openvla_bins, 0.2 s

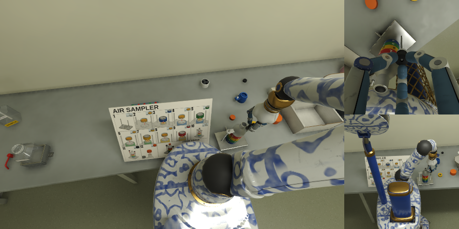R 359 46 687, 0 50 87, 42 79 -45, 17, tips 0 -16 147, 15 8 146, -14 9 146. Base. Head -6 60. Camera 782, 0 -50 -87

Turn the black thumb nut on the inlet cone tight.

127 126 125 128 152 171 30 128 128 128 128 128 128 128 128 128 128 128 128 128 128
